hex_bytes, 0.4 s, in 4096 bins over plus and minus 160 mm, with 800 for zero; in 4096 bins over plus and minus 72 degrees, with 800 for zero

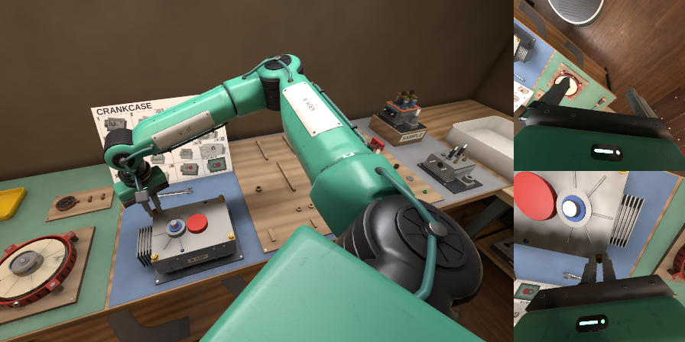R -282 497 384, 0 100 0, -76 0 -66, 12. L -517 170 -49, 0 100 0, -66 0 -75, 110. Base. Head -49 42. Camera 598, 0 67 74, 100 0 0

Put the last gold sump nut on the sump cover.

8067FD8027FD804D14FEE800800800800800800000800800800800800
